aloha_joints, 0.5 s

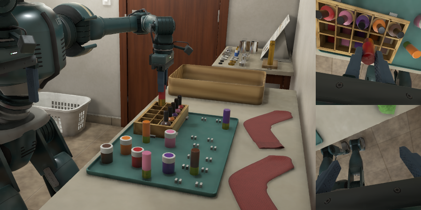R joints 118 76 -89 128 -67 107 -125, 310 -301 270, 0 0 -100, 0 -100 0, 110. L joints 87 77 -81 127 -87 94 60, 345 308 153, 0 -1 -100, 17 -98 1, 23. Torso joints 382. Base. Camera 886 -786 520, -43 84 -33, 89 46 2
[1.517, 1.345, -1.422, 2.220, -1.518, 1.649, 1.050, 0.21, 2.055, 1.325, -1.557, 2.230, -1.168, 1.872, -2.174, 1.00, 0.382, 0.000, 0.000, 0.000]

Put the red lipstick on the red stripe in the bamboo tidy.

[1.433, 1.618, -1.433, 2.133, -1.564, 1.570, 0.681, 0.16, 2.054, 1.325, -1.557, 2.230, -1.169, 1.872, -2.173, 1.00, 0.382, 0.000, 0.000, 0.000]
